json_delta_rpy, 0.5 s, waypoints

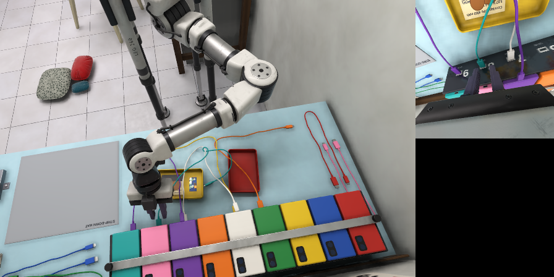R 769 -221 87, 43 -12 -89, 27 96 0, 23. Base. Camera 929 -93 795, -43 11 -90, 33 94 -5

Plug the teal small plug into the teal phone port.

{"arm": {"position": {"x": -29.7, "y": 95.7, "z": 47.0}, "rotation": {"roll": 1.2, "pitch": 3.0, "yaw": -35.2}}}
